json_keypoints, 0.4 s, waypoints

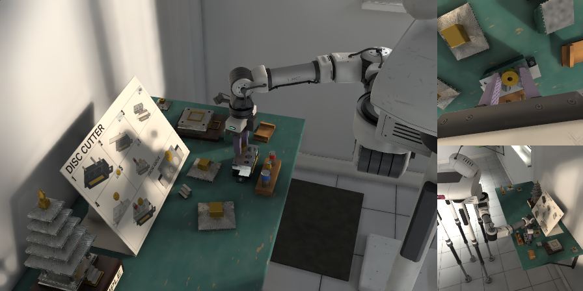R 667 -142 70, 0 0 -100, 9 -100 0, 36. Base. Camera 80 832 1021, 43 -63 -64, -84 -55 -3
{"arm": {"points": [666.2, -142.4, 190.4, 664.0, -113.9, 70.5, 669.3, -169.9, 70.3]}, "base": [0.0, 0.0, 0.000]}

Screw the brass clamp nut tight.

{"arm": {"points": [666.2, -142.0, 190.3, 659.4, -126.3, 70.3, 673.8, -158.4, 70.4]}, "base": [0.1, 0.0, 0.000]}
